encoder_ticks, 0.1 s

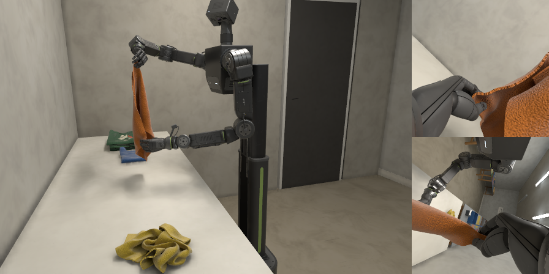R joints 105 46 -92 100 142 -48 -112, 516 -30 1380, 57 56 -60, -70 72 0, 0, tips 18 39 102, 17 53 106, 5 49 105, -11 44 102, -23 46 92. L joints -10 3 -15 93 160 -4 -73, 505 59 1021, 60 -80 -8, -80 -60 -1, 0, tips 14 -40 101, 19 -51 106, 4 -48 105, -10 -43 102, -23 -45 92. Torso joints 934. Base. Camera 588 1440 1372, -27 -93 -24, -96 28 -2
3245,2571,1005,3189,3662,1506,776,0,18,39,102,17,53,106,5,49,105,-11,44,102,-23,46,92,1933,2077,1882,3111,3863,2002,1215,0,14,-40,101,19,-51,106,4,-48,105,-10,-43,102,-23,-45,92,934,0,0,2048

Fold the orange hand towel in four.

3244,2600,989,3205,3648,1490,797,0,19,69,81,17,29,95,4,37,99,-11,44,102,-23,46,92,2002,2267,1765,3141,3925,2050,1307,0,18,-70,80,16,-27,95,4,-38,100,-10,-43,102,-23,-45,92,934,0,0,2048
